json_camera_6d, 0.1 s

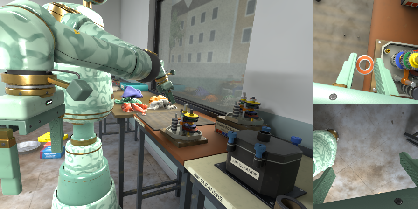R -203 99 298, -6 98 21, 4 21 -98, 110. L 84 -21 971, 41 84 36, 35 22 -91, 30. Base. Camera 338, 6 -98 -21
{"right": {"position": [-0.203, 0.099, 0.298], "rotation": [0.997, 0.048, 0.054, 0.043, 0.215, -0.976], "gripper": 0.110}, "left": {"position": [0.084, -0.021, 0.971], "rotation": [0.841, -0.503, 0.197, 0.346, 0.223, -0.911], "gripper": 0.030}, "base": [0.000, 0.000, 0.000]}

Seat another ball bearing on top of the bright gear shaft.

{"right": {"position": [-0.203, 0.099, 0.298], "rotation": [0.997, 0.047, 0.054, 0.043, 0.216, -0.976], "gripper": 0.110}, "left": {"position": [0.115, -0.037, 0.927], "rotation": [0.831, -0.509, 0.224, 0.379, 0.222, -0.898], "gripper": 0.000}, "base": [0.000, 0.000, 0.000]}
